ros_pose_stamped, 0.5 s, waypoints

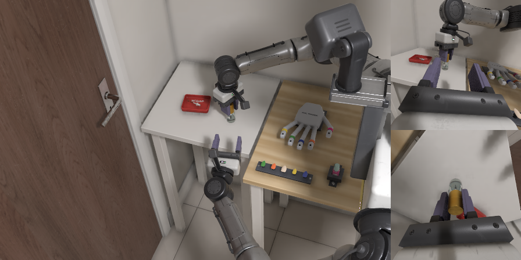R 534 -411 844, 0 0 -100, 52 85 0, 26. L 488 -224 894, 7 -98 21, -100 -8 0, 60. Base. Camera 166 752 2131, 27 -61 -75, -95 -29 -11
right_pose: {position: {x: 0.5344, y: -0.4106, z: 0.8437}, orientation: {x: -0.272, y: -0.962, z: -0.002, w: 0.001}}
right_gripper: {position: 0.0260}
left_pose: {position: {x: 0.4885, y: -0.2236, z: 0.8936}, orientation: {x: 0.461, y: -0.428, z: 0.570, w: 0.528}}
left_gripper: {position: 0.0598}
base: {forward: 0.0000, left: 0.0000, turn_left: 0.000}

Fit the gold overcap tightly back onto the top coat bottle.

right_pose: {position: {x: 0.5348, y: -0.4102, z: 0.8429}, orientation: {x: -0.272, y: -0.962, z: -0.002, w: 0.001}}
right_gripper: {position: 0.0396}
left_pose: {position: {x: 0.4884, y: -0.2238, z: 0.8935}, orientation: {x: 0.461, y: -0.428, z: 0.569, w: 0.529}}
